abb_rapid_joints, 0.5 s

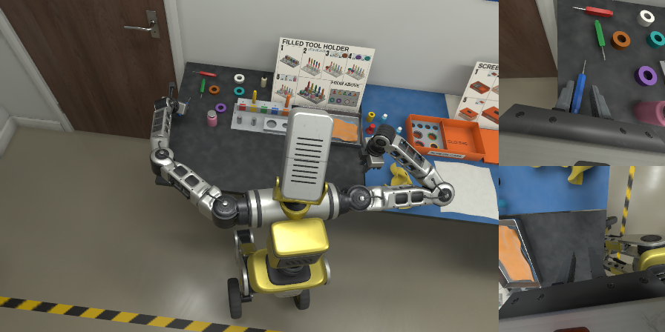R joints 115 95 -75 141 122 -115 -33, 208 -325 182, 0 0 -100, -100 7 0, 25. L joints 85 46 -95 50 -64 44 -35, 680 351 40, 59 -32 -74, -47 -88 0, 31. Torso joints 304. Base. Camera -417 274 1387, 48 -12 -87, -13 -99 6
T_ROB_R: MoveAbsJ [114.9,95.2,-75.3,141.4,121.6,-115.1,-33.0], vmax, fine, tool0;
T_ROB_R: g_MoveTo 24.5;
T_ROB_L: MoveAbsJ [85.3,45.6,-95.2,50.3,-64.3,44.0,-34.7], vmax, fine, tool0;
T_ROB_L: g_MoveTo 30.7;
Set_torso [303.8];
Set_base [0.0,0.0,0.0];

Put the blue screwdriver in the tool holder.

T_ROB_L: MoveAbsJ [84.3,44.6,-94.6,48.5,-63.6,44.0,-36.3], vmax, fine, tool0;
